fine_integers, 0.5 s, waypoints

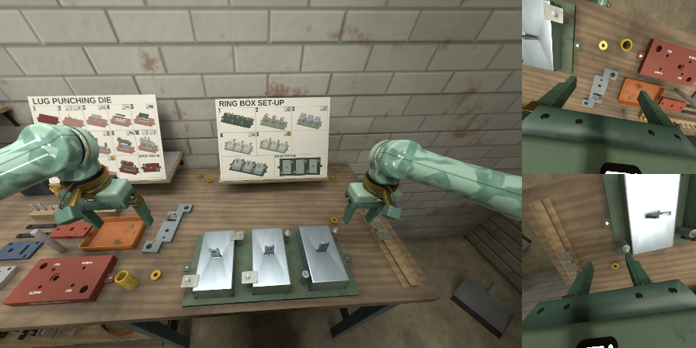R 427 -297 142, 0 1 -100, -1 100 1, 57. L 407 319 198, -1 1 -100, -1 100 1, 110. Base. Camera 138 -4 570, 76 -4 -65, -5 -100 0
42729,-29654,14182,99,-31383,-217,5672,40682,31936,19785,206,-31303,-124,11000,0,0,0

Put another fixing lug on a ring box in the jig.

47206,-41803,13606,68,-31414,-92,5672,40672,31937,19791,206,-31303,-137,11000,3,4,2
